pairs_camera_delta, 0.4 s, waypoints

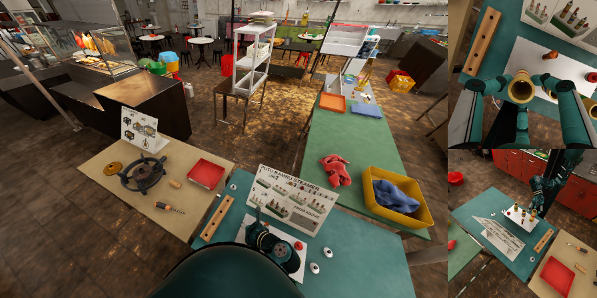R 131 378 668, 3 42 91, 82 51 -27, 37, tips 0 -28 152, 22 13 152, -24 14 152. Base. Camera 970, 0 -69 -72

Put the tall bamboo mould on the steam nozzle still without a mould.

position x=+0 y=+1 z=+3 rotation rx=-1.0 ry=-0.3 rz=+0.4 grip=-15 thumb thumb_x=+0 thumb_y=+14 thumb_z=-5 index index_x=-17 index_y=-13 index_z=-9 middle middle_x=+17 middle_y=-8 middle_z=-7 | base forward=+0 left=+0 turn_left=+0.0
